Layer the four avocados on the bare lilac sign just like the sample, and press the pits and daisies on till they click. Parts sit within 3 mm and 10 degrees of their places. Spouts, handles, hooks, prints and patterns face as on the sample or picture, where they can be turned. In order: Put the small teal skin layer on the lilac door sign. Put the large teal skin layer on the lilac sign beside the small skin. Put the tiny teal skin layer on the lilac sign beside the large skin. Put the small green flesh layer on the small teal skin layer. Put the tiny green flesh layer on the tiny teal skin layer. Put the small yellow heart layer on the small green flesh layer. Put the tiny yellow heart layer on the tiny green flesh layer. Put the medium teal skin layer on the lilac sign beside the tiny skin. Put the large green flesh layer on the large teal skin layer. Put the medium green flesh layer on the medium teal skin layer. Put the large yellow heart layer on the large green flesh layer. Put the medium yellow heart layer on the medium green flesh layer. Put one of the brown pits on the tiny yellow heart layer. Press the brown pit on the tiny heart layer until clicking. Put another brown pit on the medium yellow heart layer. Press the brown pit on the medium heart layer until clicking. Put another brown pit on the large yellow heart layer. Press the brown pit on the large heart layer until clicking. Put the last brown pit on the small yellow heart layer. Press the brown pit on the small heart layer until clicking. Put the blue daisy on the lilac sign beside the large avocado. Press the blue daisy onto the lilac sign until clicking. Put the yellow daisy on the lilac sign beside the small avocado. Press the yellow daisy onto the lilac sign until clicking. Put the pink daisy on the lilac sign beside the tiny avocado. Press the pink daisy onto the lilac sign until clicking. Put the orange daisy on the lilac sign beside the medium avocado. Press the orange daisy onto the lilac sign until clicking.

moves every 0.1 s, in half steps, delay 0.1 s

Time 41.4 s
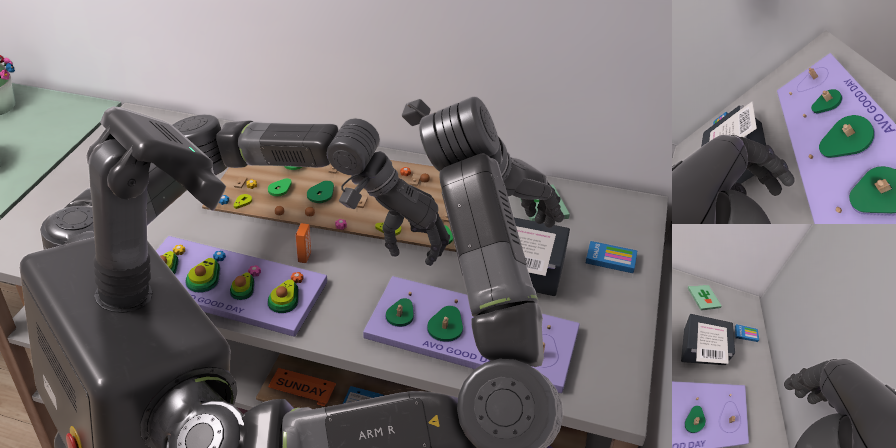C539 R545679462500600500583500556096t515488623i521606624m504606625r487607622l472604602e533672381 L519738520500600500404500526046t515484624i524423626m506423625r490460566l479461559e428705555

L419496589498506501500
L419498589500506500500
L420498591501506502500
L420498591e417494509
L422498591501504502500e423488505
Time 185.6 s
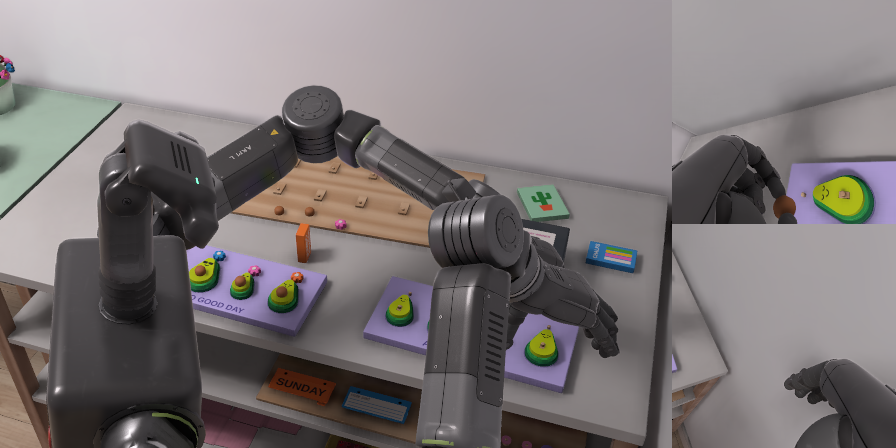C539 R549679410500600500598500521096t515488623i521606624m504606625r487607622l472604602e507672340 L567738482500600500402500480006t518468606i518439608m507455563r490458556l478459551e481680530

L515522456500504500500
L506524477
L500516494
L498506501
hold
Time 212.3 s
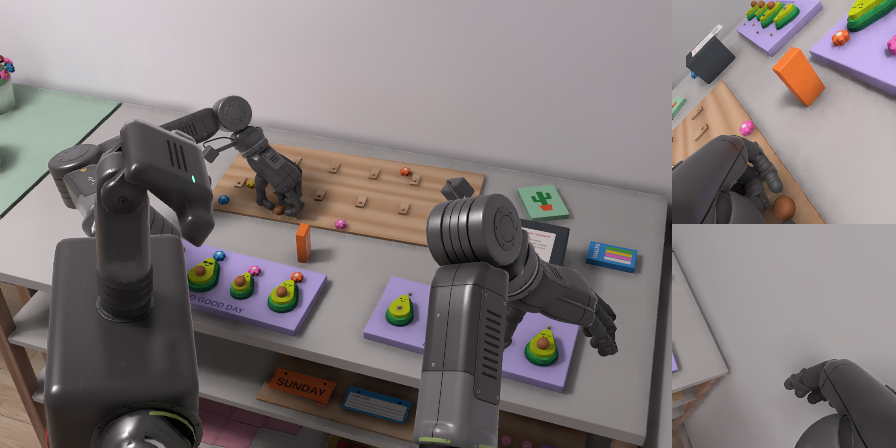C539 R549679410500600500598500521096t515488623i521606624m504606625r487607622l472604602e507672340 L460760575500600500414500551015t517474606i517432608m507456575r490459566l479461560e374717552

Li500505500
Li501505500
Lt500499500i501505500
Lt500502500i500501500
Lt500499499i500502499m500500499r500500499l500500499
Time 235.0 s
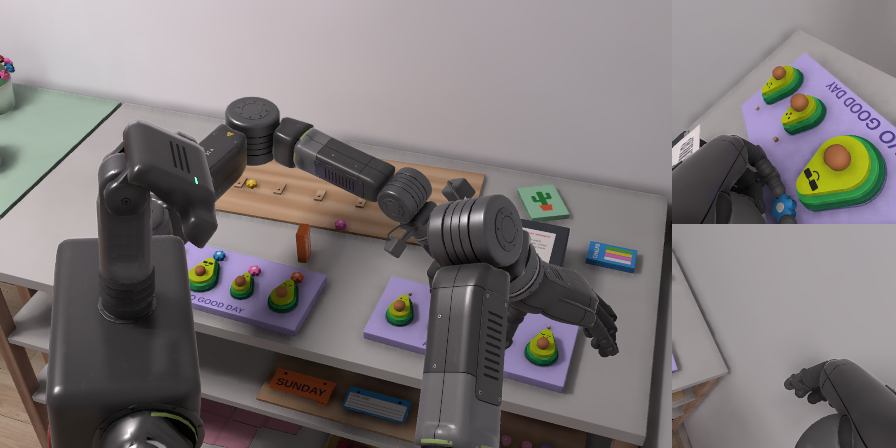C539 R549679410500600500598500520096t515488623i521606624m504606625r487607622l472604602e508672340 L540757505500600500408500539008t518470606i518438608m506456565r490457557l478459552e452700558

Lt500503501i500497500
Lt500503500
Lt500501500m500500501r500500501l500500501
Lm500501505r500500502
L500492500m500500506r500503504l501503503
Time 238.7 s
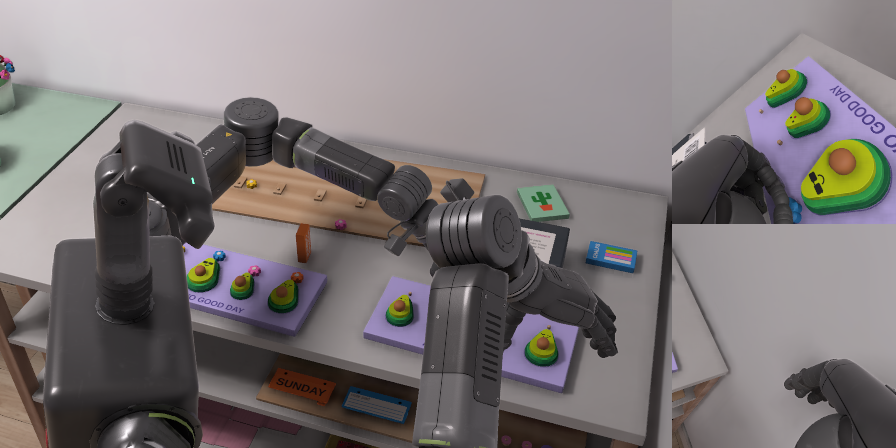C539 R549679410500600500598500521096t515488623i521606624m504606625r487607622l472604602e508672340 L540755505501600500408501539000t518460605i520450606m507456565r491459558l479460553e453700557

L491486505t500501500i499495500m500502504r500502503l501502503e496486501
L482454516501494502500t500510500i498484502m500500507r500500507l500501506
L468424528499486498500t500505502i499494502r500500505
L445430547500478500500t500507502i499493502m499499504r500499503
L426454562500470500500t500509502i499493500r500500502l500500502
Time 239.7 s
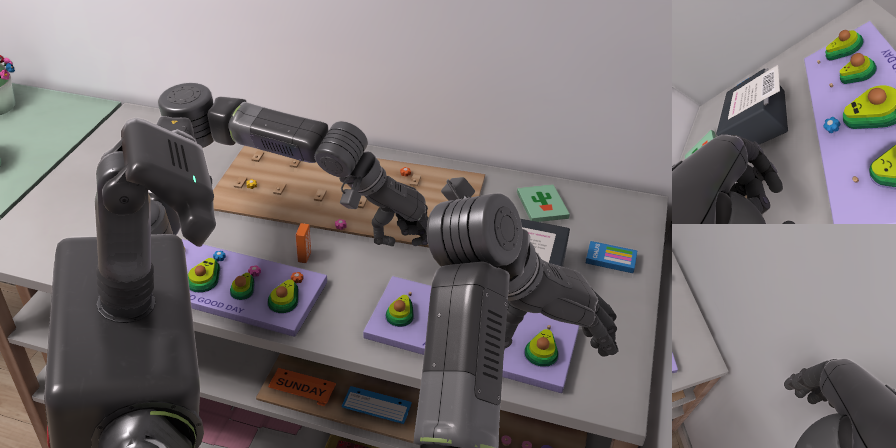C539 R549679410500600500598500521096t515488623i521606624m504606625r487607622l472604602e507672340 L516742529500600500400500503015t518475606i517431608m506457574r490460566l479461560e424696566

L415498576501464502500
L415498576500464500500
L415498576502462499500
L415500576501464502500e409514480
L415498576501464502500e411520473
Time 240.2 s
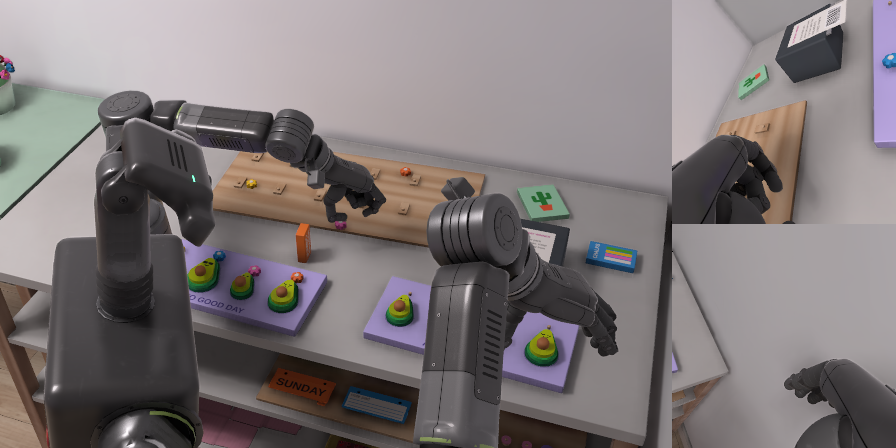C539 R549679410500600500598500521096t515488623i521606624m504606625r487607622l472604602e507672340 L495742549501600500404501471016t518475606i517431608m506457574r490460566l479461560e397698564

L415498576501464502500e419520469
L415496576500462500500e419514465
L415498576500462500500e430512464
L415498576501464502500e433512463
L417498575502464501500e444510464
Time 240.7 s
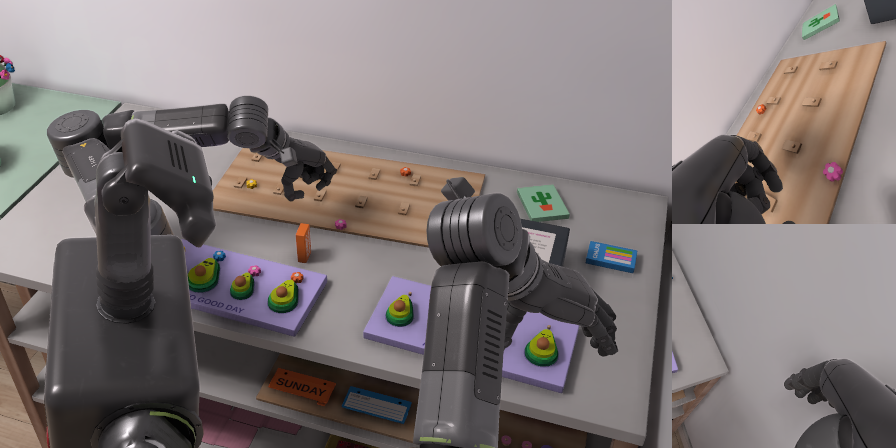C539 R549679410500600500598500521096t515488623i521606624m504606625r487607622l472604602e508672340 L474742569500600499419500442016t518475606i517431608m506457574r490460566l479461560e376702556

L415498576501464502500e446508463
L418496577500464500500e453506465
L417500575500464500500e465504470
L422510570502466501500e472506475
L431520563502470501500
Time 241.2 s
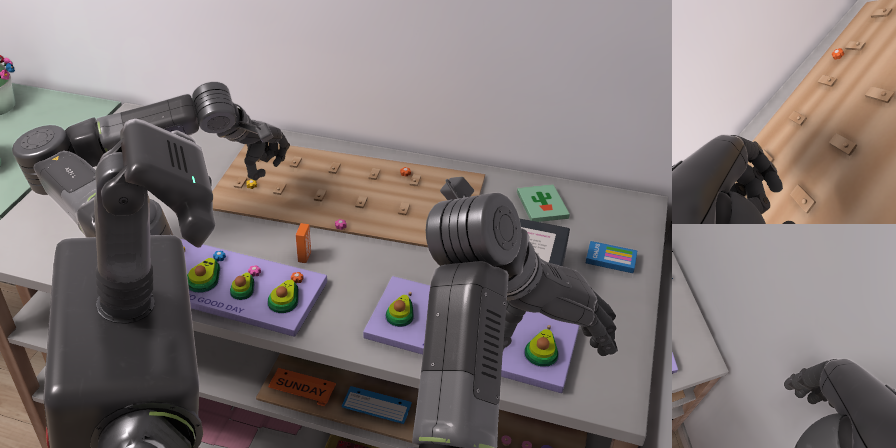C539 R549679410500600500598500521096t515488623i521606624m504606625r487607622l472604602e508672340 L453743589500600499441500420016t518475606i517431608m506457574r490460566l479461560e364704547

L448534546500478500500
L466544528500484500500
L487540512
L495528504
L499514498
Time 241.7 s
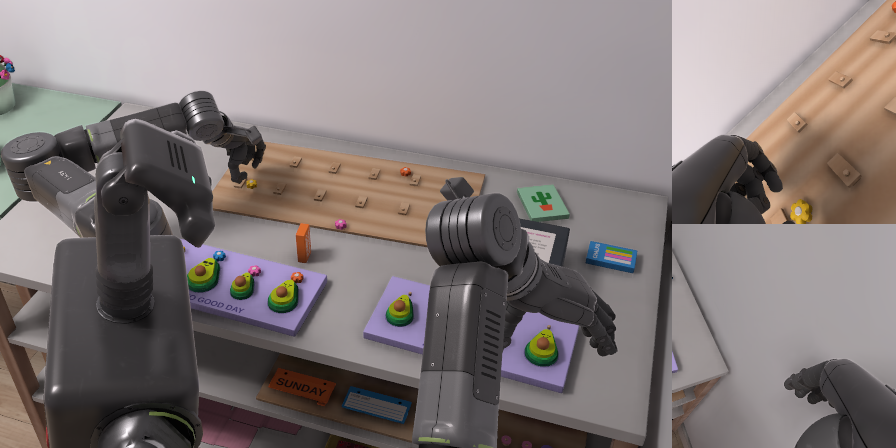C539 R549679410500600500598500521096t515488623i521606624m504606625r487607622l472604602e508672340 L443752598500600499453500412016t518475606i517431608m506457574r490460566l479461560e359705544

hold
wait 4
L501498498
L504498499
hold
hold
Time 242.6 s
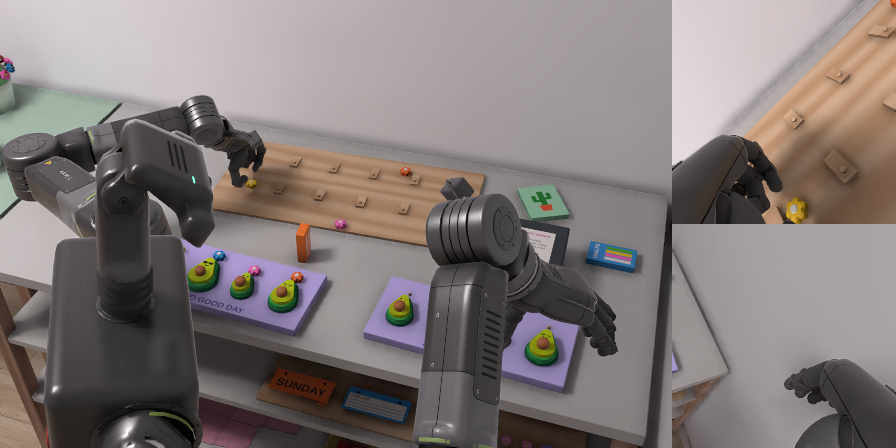C539 R549679410500600500598500520096t515488623i521606624m504606625r487607622l472604602e508672340 L443754598500600500453500412016t518475606i517431608m506457574r490460566l479461560e359705544

hold
L500508500500498500500
L501518502e502510501
L501522504500498500500
L501518502
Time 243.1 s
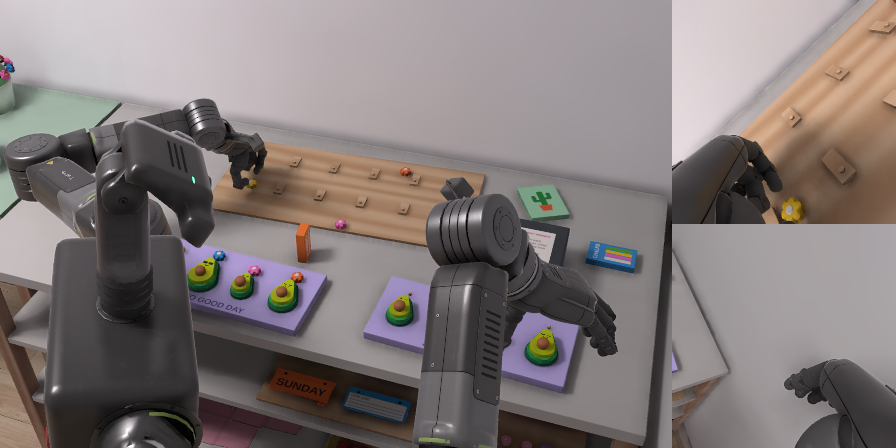C539 R549679410500600500598500521096t515488623i521606624m504606625r487607622l472604602e508672340 L444756598500600499454500411016t518475606i517431608m506457574r490460566l479461560e360706544

L500516500
L501514498
L501508498
hold
hold
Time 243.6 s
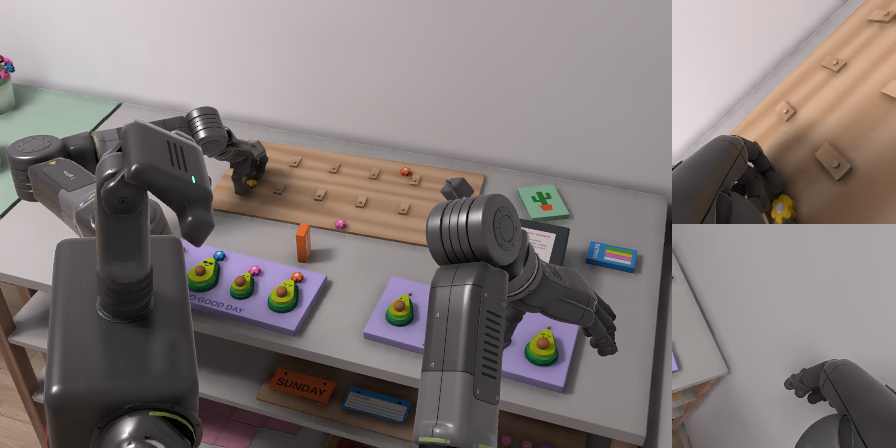C539 R549679410500600500598500521096t515488623i521606624m504606625r487607622l472604602e508672340 L444760598500600500454500411016t518475606i517431608m506457574r490460566l479461560e360706544

Lt500497500i500503500
Lt500495500i501505500
Li501505500
Li501505500
Li500505500
Lt500503500i500501500
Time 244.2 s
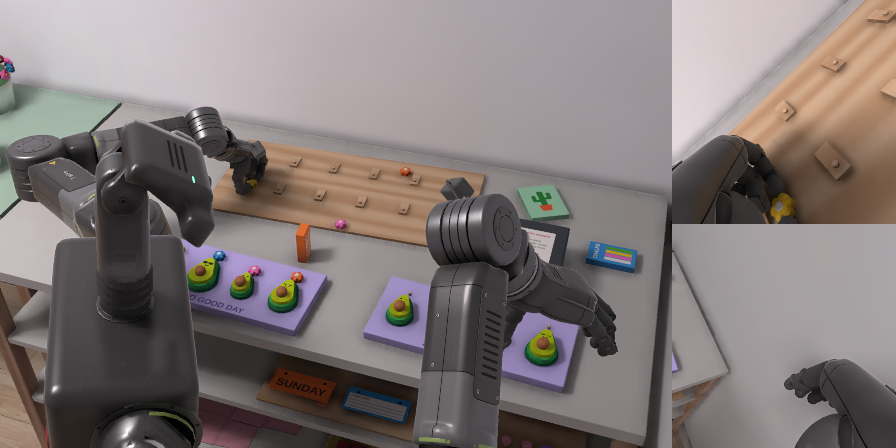C539 R549679410500600500598500521096t515488623i521606624m504606625r487607622l472604602e508672340 L444760598500600500454500411009t518470606i518436608m506457574r490460566l479461560e360706544

Lt500500499i500502498m500500498r500500499l500500499
Lt500496498i501504497m500500497r500500497l501500497
Lm500500497
Lt501495498i501506498m500500497r500500497l501499497
Lt500497499i500505498m500500497r500500497l501499497
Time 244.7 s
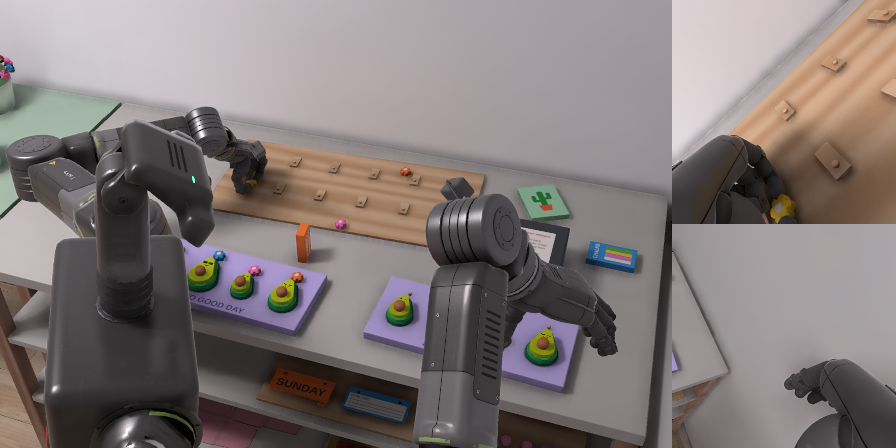C539 R549679410500600500598500521096t515488623i521606624m504606625r487607622l472604602e508672340 L444760598500600500454500411008t517470606i518438607m506457572r490460564l479461557e360706544

Lt500498500i500504499m500500497
Lm500500497r500500497l500500498
Lm500500497l500500498
L500488500r499499498l500499499
L499470498
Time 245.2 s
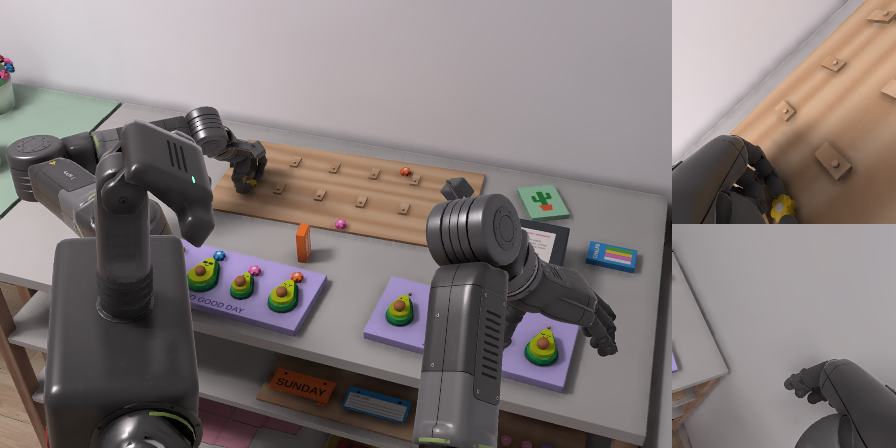C539 R549679410500600500598500521096t515488623i521606624m504606625r487607622l472604602e508672340 L444760598500600500454500411008t518470607i518438608m506457567r491460559l479460554e360706544

L506446492500502500500
L517422479500508500500e505496505
L536422459501520502500
L557440436500532500500
L571466420500538500500t499498498i501505497m500499499r500499499l500500499
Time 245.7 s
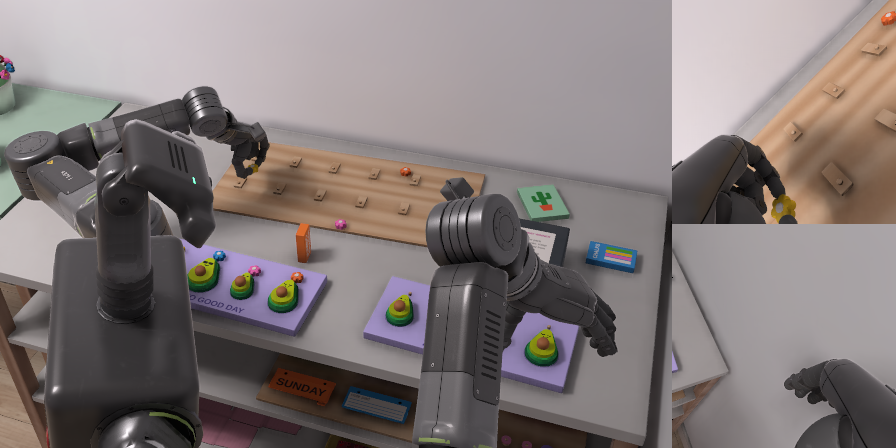C539 R549679410500600500598500520096t515488623i521606624m504606625r487607622l472604602e508672340 L447747594500600500449500414007t518470607i518438608m506457566r490459559l479459553e361705545

L577484412500542500500m500499498e530498525
L579496411500544500500t499496498i501507497l500499499e530500527
L579498411500544500500t500497499i501506498r500499499e542498532
L576500410500544500500e547494533
L578496409499544498500m500500501
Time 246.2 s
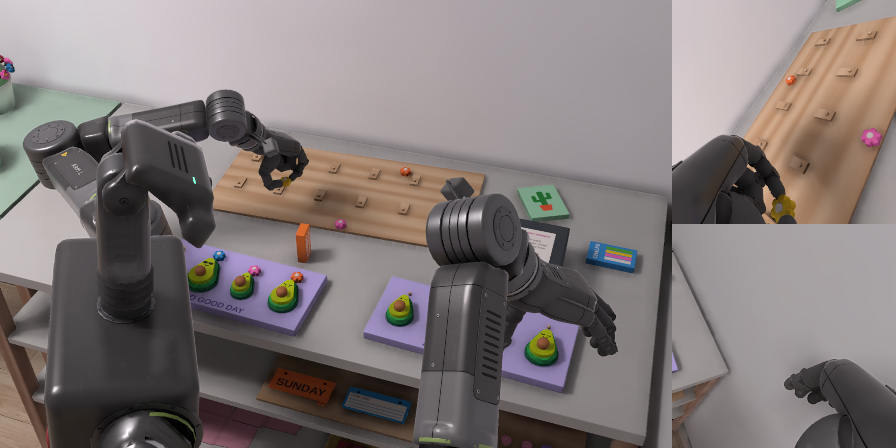C539 R549679410500600500598500521096t515488623i521606624m504606625r487607622l472604602e508672340 L465743573499600500422500438008t517470607i518438608m506456564r490458558l478458552e369704551

L576498410498544499500t500497498l500501500
L577496412499544498500
L576498410500544500500
L578498409500544500500r500500501
L578498409500542500500
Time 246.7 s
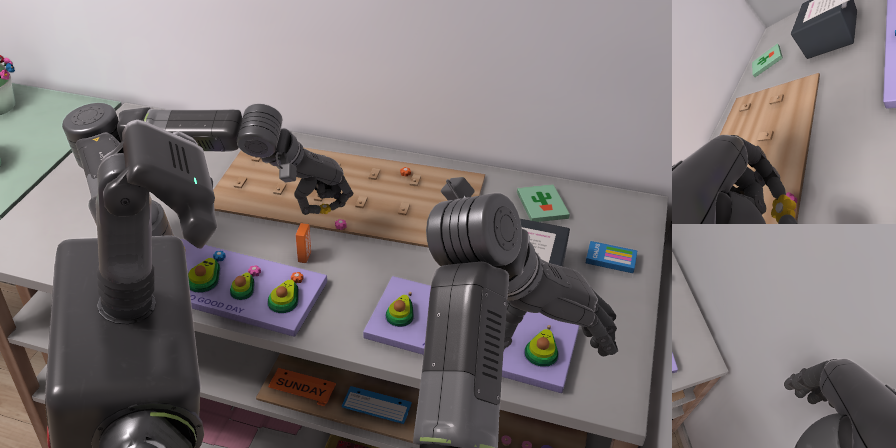C539 R549679410500600500598500521096t515488623i521606624m504606625r487607622l472604602e508672340 L485742551500600500404500472008t518470607i518438608m506456565r490458557l478459552e385701560

L577496412499542498500l501500501
L576496410499544498500
L575498410499544498500i501506497e608484513
L575498412500542500500r500500499e606482508
L572498417499540498500l500500499e607484497
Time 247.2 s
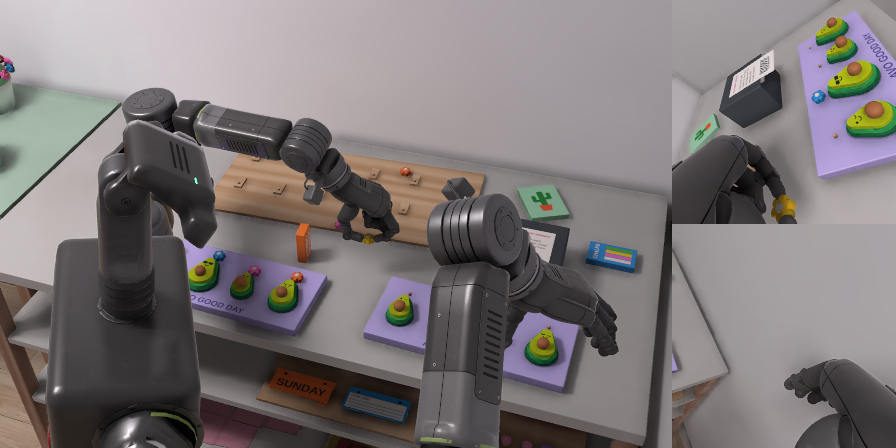C539 R549679410500600500598500521096t515488623i521606624m504606625r487607622l472604602e508672340 L505743528500600500401499510008t518470607i518438608m506456565r490458558l479459553e411698566

L562508424498536501500t500496498i502507497m500500499l500499499e592492495
L550516440499530498500i501507497
L532522460499520498500t499497498i501506497
L516522477499510498500
L504516491m500500501
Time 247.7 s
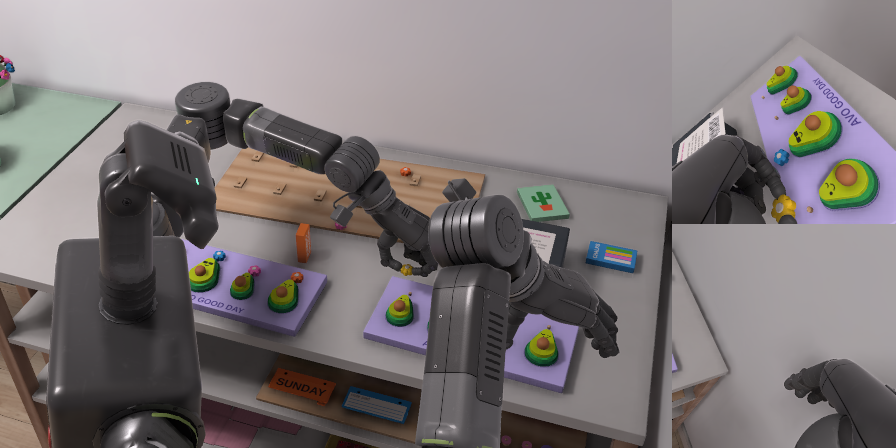C539 R549679410500600500598500520096t515488623i521606624m504606625r487607622l472604602e508672340 L520746511500600500407500538008t518470607i518438609m506456564r490458557l478458552e432695565

L499508498l500501501
L499500498500500500500
hold
hold
hold
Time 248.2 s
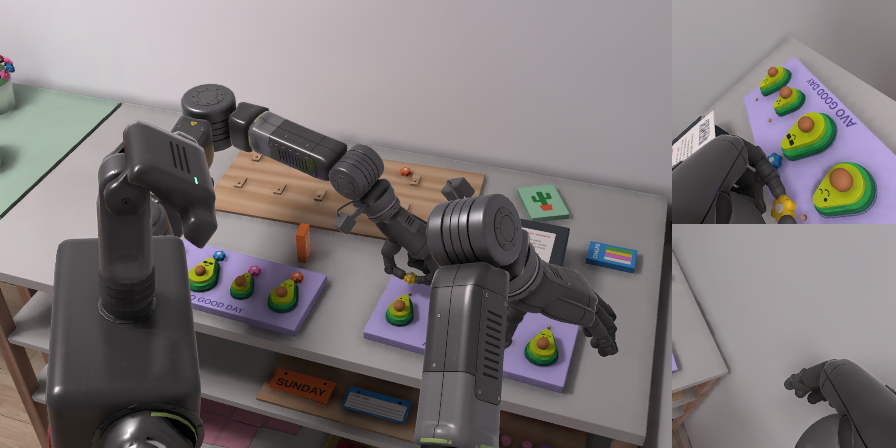C539 R549679410500600500598500521096t515488623i521606624m504606625r487607622l472604602e508672340 L520748510500600500408500539008t517470607i518438609m506456565r490458557l478459553e434696564

hold
L496498501
hold
L496498499
hold
hold
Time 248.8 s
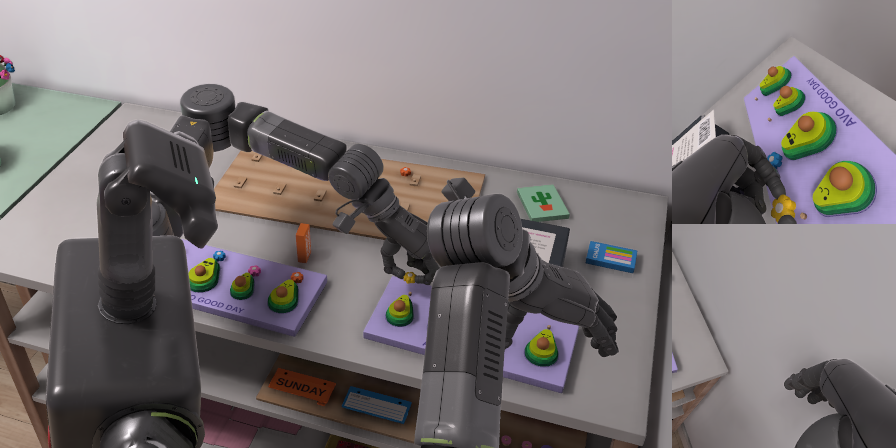C539 R549679410500600500598500521096t515488623i521606624m504606625r487607622l472604602e508672340 L520748511500600500408500539008t517470607i518438609m506456565r490458557l478459553e433696564

hold
L499510498500496500500
L499520498500494500500
L497526497500494500500
L497524497500494500500
L498520499
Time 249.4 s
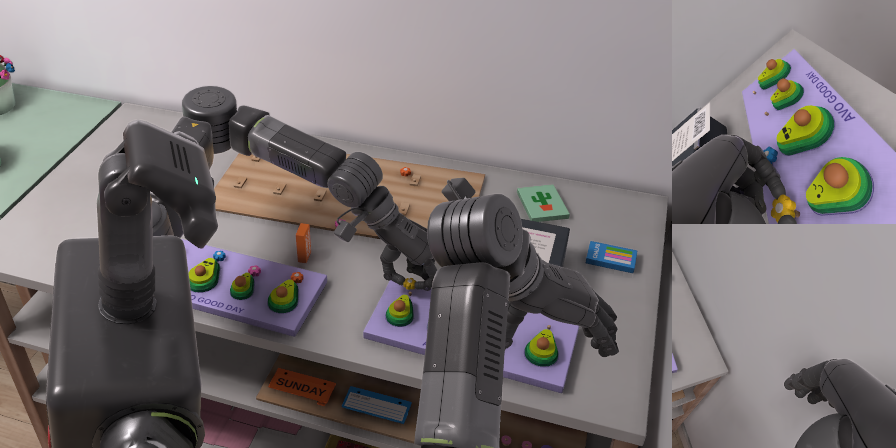C539 R549679410500600500598500521096t515488623i521606624m504606625r487607622l472604602e508672340 L520752510500600500407500536008t517470607i518438609m506456565r490458557l478459553e433697564

L500512500
L500508500
L498506499
L498506499
L498504499
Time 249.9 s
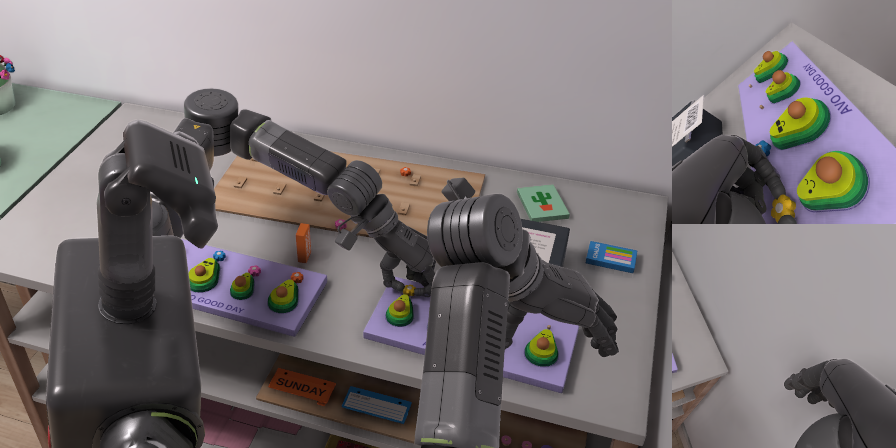C539 R549679410500600500598500521096t515488623i521606624m504606625r487607622l472604602e508672340 L520756510499600500406500535008t517470607i518438609m506456565r490458557l478459553e434698564

hold
Lt500497499i501507497
Lt500496498i501508496m500500499l501499499
Lt500495498r500499499
Li502509496m500499498
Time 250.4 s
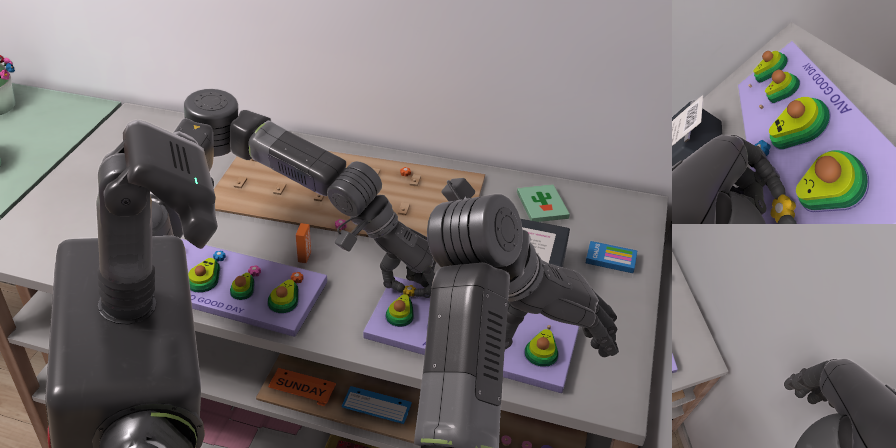C539 R549679410500600500598500521096t515488623i521606624m504606625r487607622l472604602e508672340 L520756510500600500406500535008t517470607i518438608m506456565r490458557l478459552e434699564

Lt500497499i501505498m500500499
Lt501500500i500501500m500500501r500501501l500501501
Lt500501500i500499500
Lt500502500i500498500
Lt500503501i500498500
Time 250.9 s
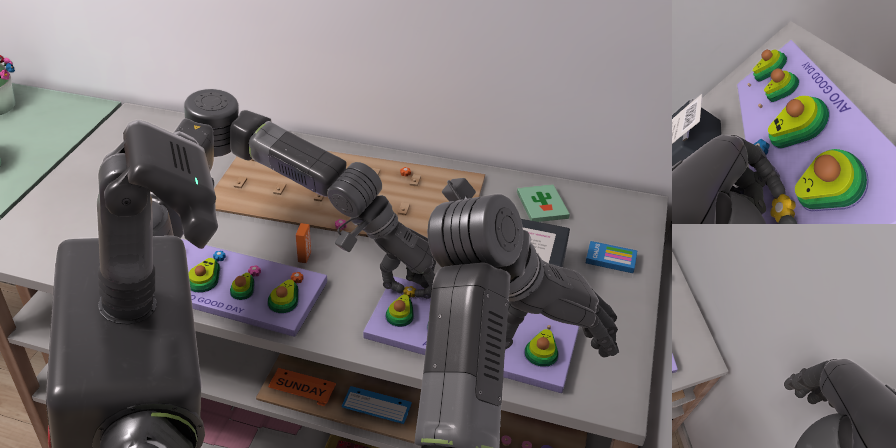C539 R549679410500600500598500520096t515488623i521606624m504606625r487607622l472604602e508672340 L520757510499600500406499535009t517470607i518436609m506455565r490458558l478459553e434699564

Lt500502500
hold
L499498498
L500494500
L501488502i500499500m500501503r500500502l500500502
L501482502i500499499m500501505r500501505l501502503
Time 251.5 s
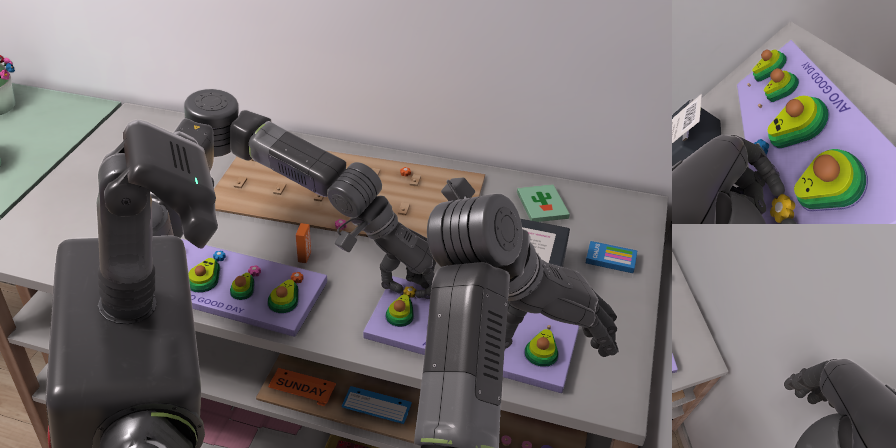C539 R549679410500600500598500521096t515488623i521606624m504606625r487607622l472604602e508672340 L520757510499600500406500535012t517473607i518435609m506455565r490458558l478459553e434699564

L501482502m500501507r500500504l501502503
L501488502m500500506r500500503l501502503
L500494500r500500502l500500502
Lm500500502l500500502
Lt500497500i500503500r500501503l500499503
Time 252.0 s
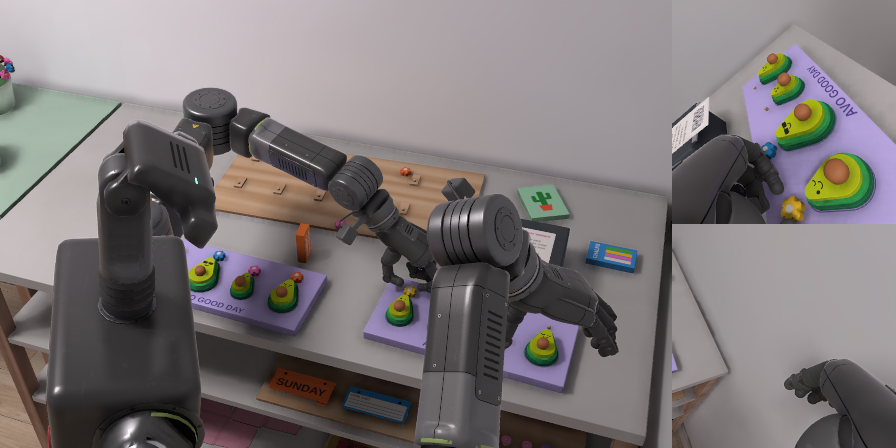C539 R549679410500600500598500521096t515488623i521606624m504606625r487607622l472604602e508672340 L520754511499600500406500535012t517473607i518434608m506456573r490459563l479462557e433698564

Lt500495500i500505500m500500501
hold
Lt500497500i500505500
Li501505500
Lt500498500i501505500
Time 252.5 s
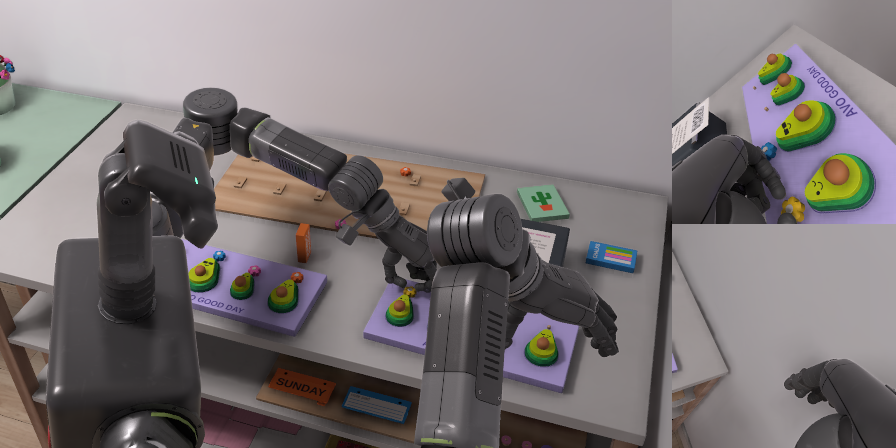C539 R549679410500600500598500521096t515488623i521606624m504606625r487607622l472604602e508672340 L520754511499600500406500535004t517467607i518440608m506457574r490460566l479461560e434698564

Lt500498500i501505500
Lt500497500i500505500
Lt500497500i500505500
Lt500497500i500504500
Lt500497500
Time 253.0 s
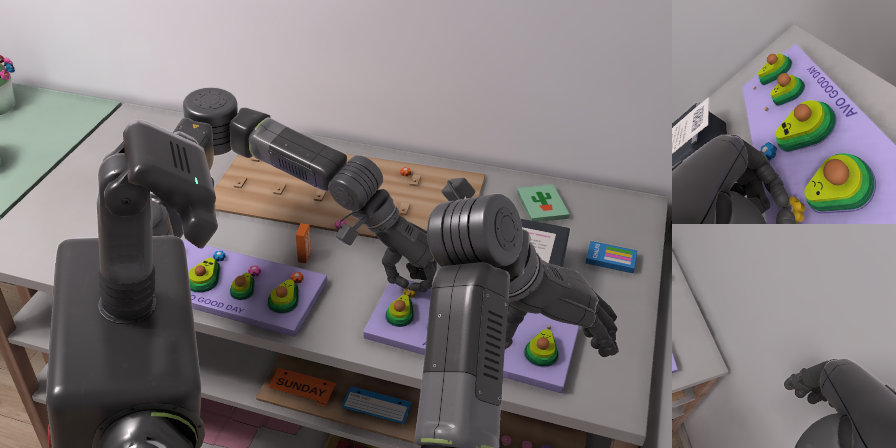C539 R549679410500600500598500521096t515488623i521606624m504606625r487607622l472604602e508672340 L520754511499600500406500535000t517464607i519447608m506457574r490460566l479461560e434698564

Lt500497499
Lt500496499
L498504499t500495499
L498510499t500500499i500502499
L498516499t501499499i501504498m500500498r500500499l500500498
L498518499m500500497r500500497l500500497
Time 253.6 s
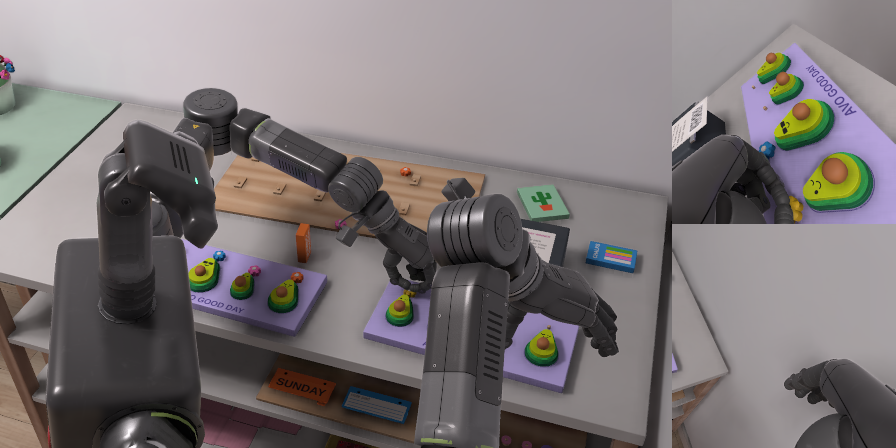C539 R549679410500600500598500521096t515488623i521606624m504606625r487607622l472604602e508672340 L520755511500600500406500535000t517460607i519448608m506457574r490460566l479461560e434698564

L496522499t501494497i501505497m500500497
L496526501t502487493i502511493m500500497r500500497l501500497
Lt503481488i504517488m500500497r500500497
Lt503481489m500500497l501499498
Lm500500497r500500497l500499498
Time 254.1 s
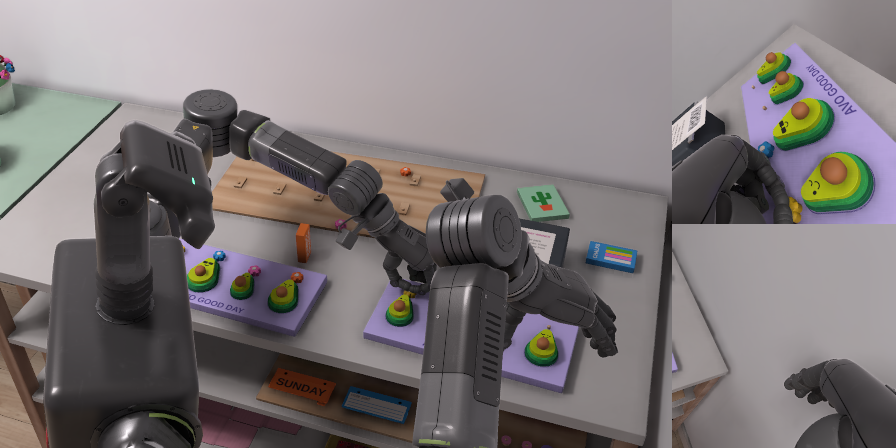C539 R549679410500600500598500521096t515488623i521606624m504606625r487607622l472604602e508672340 L521756511501600499406501535000t517460604i520450605m506456569r491460561l479461555e434699564

Lm500500497l500500498
Lm500500497r499500497l500500498
L494514502t503483491i503514491m500500499r499500499
L494498502t501494497i500502497m500500502r500500502l500500502
L490472509502498501500t500509501i498488501m500500507r500500504l500501503e490486501
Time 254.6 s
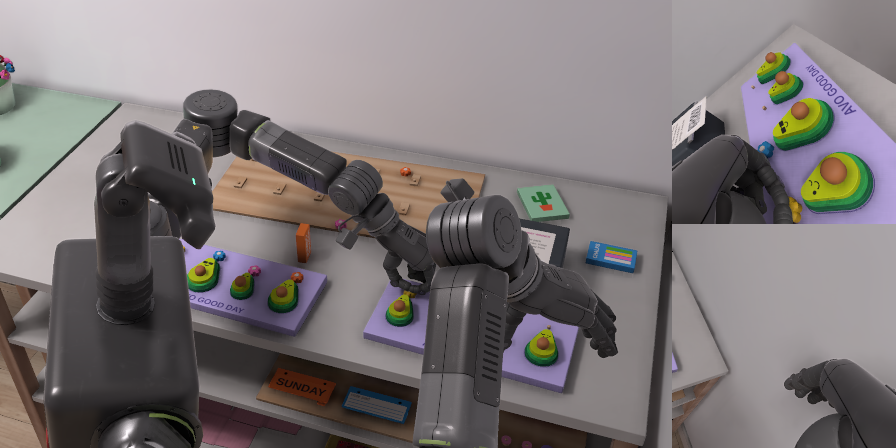C539 R549679410500600500598500520096t515488623i521606624m504606625r487607622l472604602e508672340 L521755511500600499406501535000t517460605i520449606m507456566r490460558l479460553e434699564

L483440521502494499500t500513503i498483502e471478506
L470424542499486498500t500506502i499493502m500500505l500500502e448478508
L456442564500480500500t500506501i499495501r500500502l500500502
L449464583500474500500t500506501i499495500m500500502r500500502
L443486591501472502500r500500502l501500502
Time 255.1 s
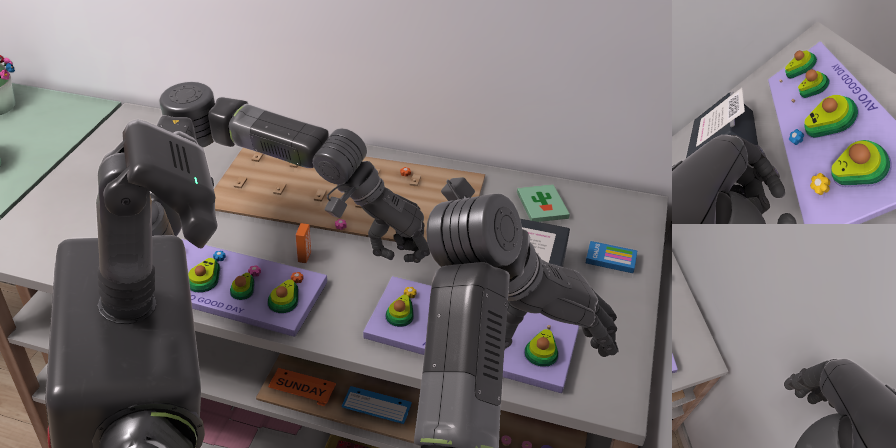C539 R549679410500600500598500521096t515488623i521606624m504606625r487607622l472604602e507672340 L514743521500600500403500525008t517469606i518436608m507457573r490460563l478461557e424696566

L442496595500472500500t500504500r500500502
L441498593500472500500r500500502l501500502
L439498594500470500500
L439498592501470502500l500500501
L444504589502472501500
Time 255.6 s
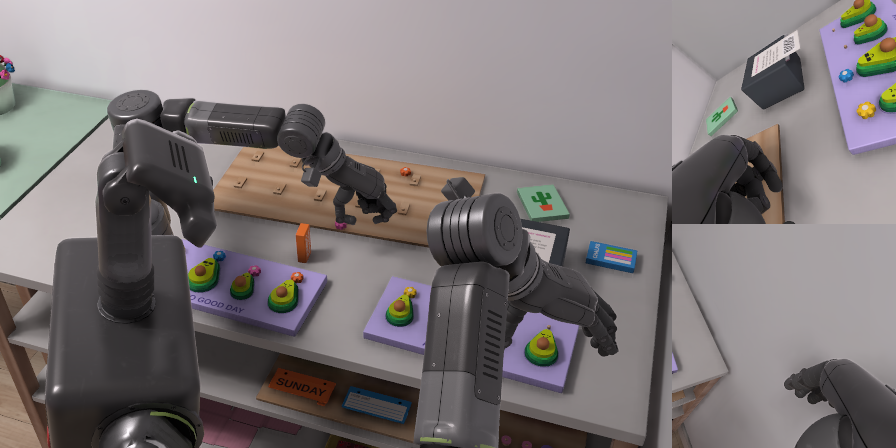C539 R549679410500600500598500521096t515488623i521606624m504606625r487607622l472604602e508672340 L500742546500600499400500499016t517475607i517431608m507457574r490460566l479461559e401698565

L450516581502476501500
L460530563502480499500e457510487
L472542541500486500500
L485542521
L493534506
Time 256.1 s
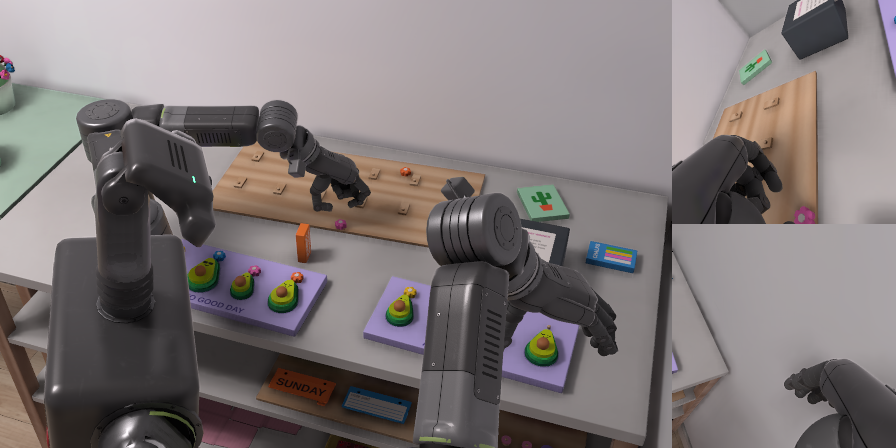C539 R549679410500600500598500521096t515488623i521606624m504606625r487607622l472604602e508672340 L490749562500600499402500482016t517475607i517431608m507457574r490460566l479461560e388700561

L498520499
hold
hold
hold
L502508499500498500500
L504518499
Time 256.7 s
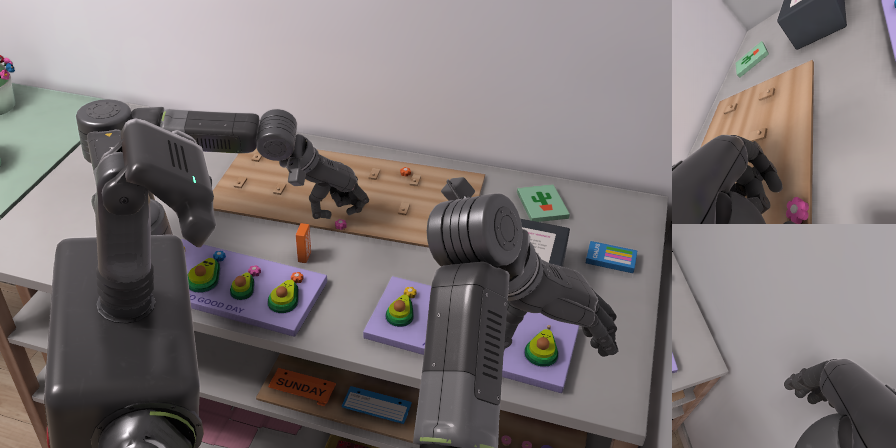C539 R549679410500600500598500521096t515488623i521606624m504606625r487607622l472604602e508672340 L489753563500600500402500482016t517475607i517431608m507457574r490460566l479461560e387700561

L504522499500498500500
L504518499
L501516498502498499500
L499514498
L497508497
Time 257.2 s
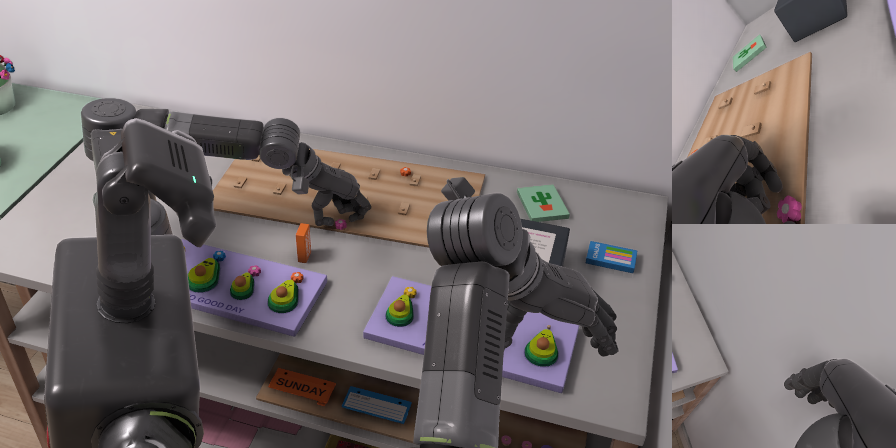C539 R549679410500600500598500521096t515488623i521606624m504606625r487607622l472604602e508672340 L490759563500600500402500480016t517475607i517431608m507457574r490460566l479461560e389700562

hold
hold
L499496498t500497500i500503500
Lt500495500i501505500
hold
Li501505500
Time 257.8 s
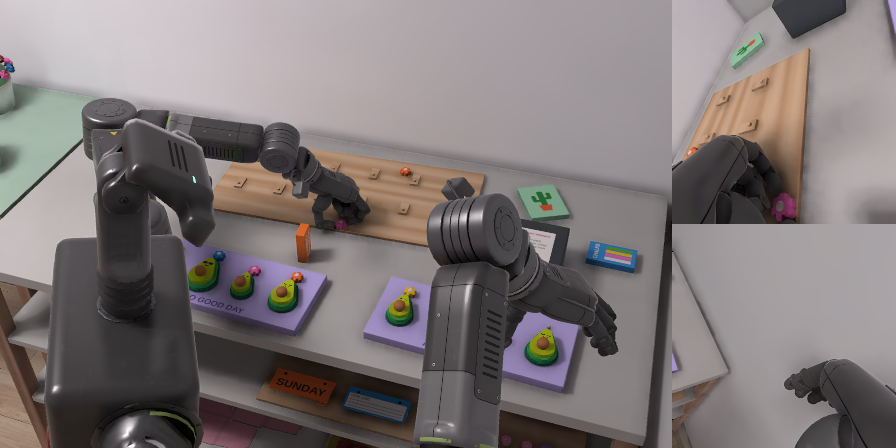C539 R549679410500600500598500521096t515488623i521606624m504606625r487607622l472604602e508672340 L490760563500600500402500480012t517472607i517434608m507457574r490460566l479461560e389700562

Li500505500
Lt500502499i500501499
Lt500498498i500502498m500500498r500500499l500500498
Lt500494497i501505497m500500497r500500497
Lm500500497l501500497
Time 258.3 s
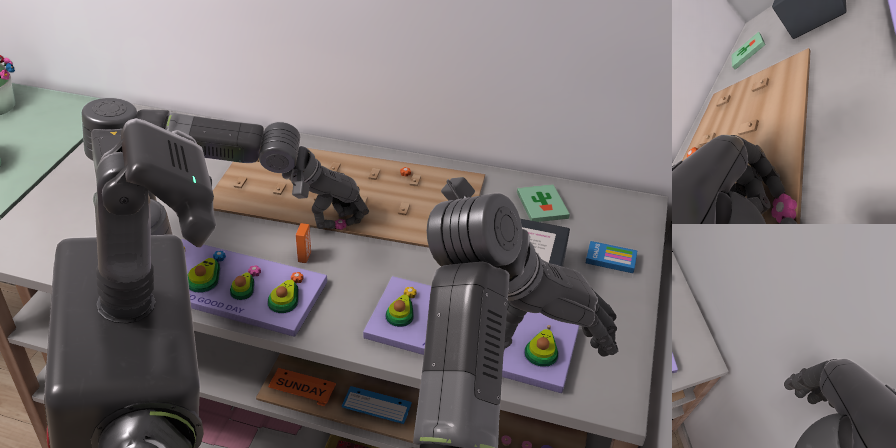C539 R549679410500600500598500521096t515488623i521606624m504606625r487607622l472604602e508672340 L490760563500600500402500480010t517472606i518437607m507457574r490460566l479461559e389700562

Lt501493498i501507498m500500497r500500497
Li501508498m500500497r500500497l501499497
Li501508497m500500497r500500497
Lt501493497m500500497r500500497l500500498
Lm500500497r500500497l500500498
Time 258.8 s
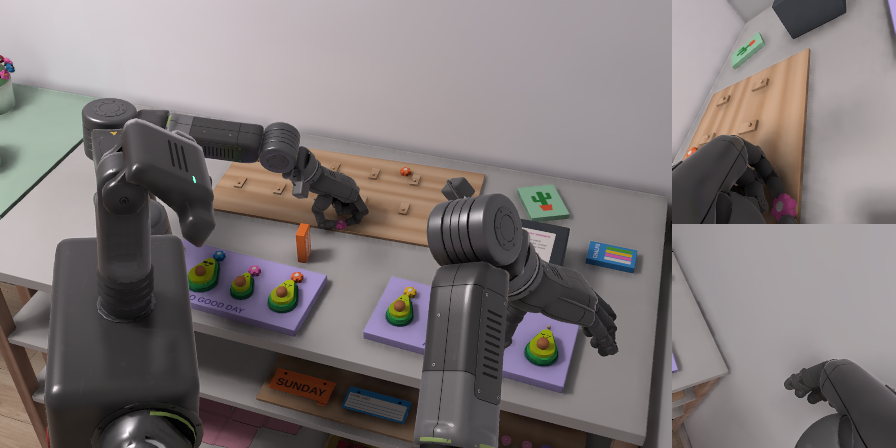C539 R549679410500600500598500521096t515488623i521606624m504606625r487607622l472604602e508672340 L490760563500600500402500480007t518470606i518438608m507456569r490460561l479460555e389700562

L499488498
L501470498t500493497m500500497r500499498l500499498
L509446487500504500500
L523426473500506500500
L543428453500512500500i502508496m500499498r499499499l500499499
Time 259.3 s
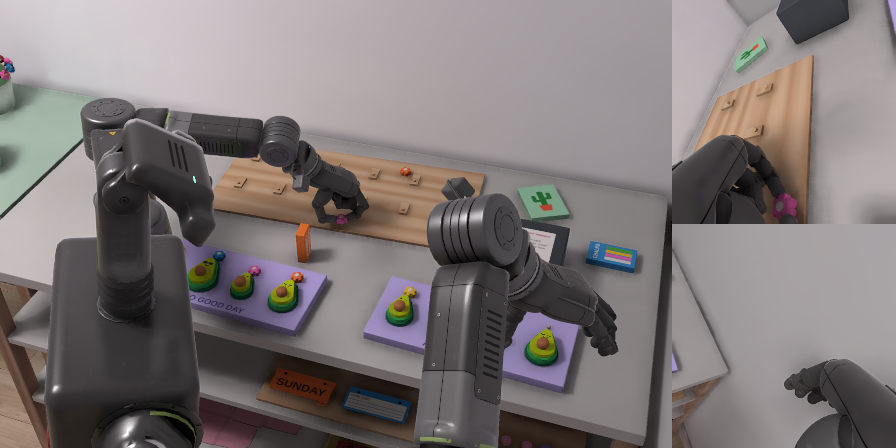C539 R549679410500600500598500521096t515488623i521606624m504606625r487607622l472604602e508672340 L491755562500600500402500480007t518470606i518438608m507456564r490459558l479459552e389700562

L562450433500516500500
L575474421500520500500
L582490415500522500500r500499499
L582496415500522500500
L581498413500522500500e605484506
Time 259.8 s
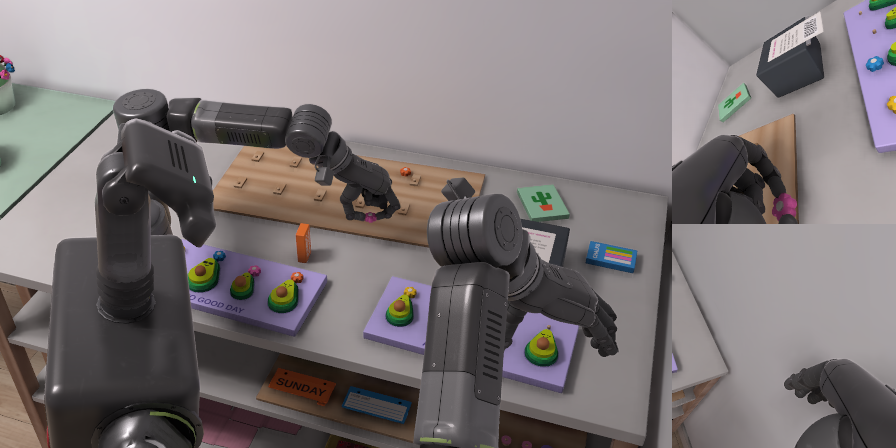C539 R549679410500600500598500520096t515488623i521606624m504606625r487607622l472604602e508672340 L506744546500600500400500494008t518469606i519438608m507455563r490458557l478458551e406698566

L580498415500522500500
L580496415499522498500
L579498413500520500500
L579498413500520500500
L582496415499522498500
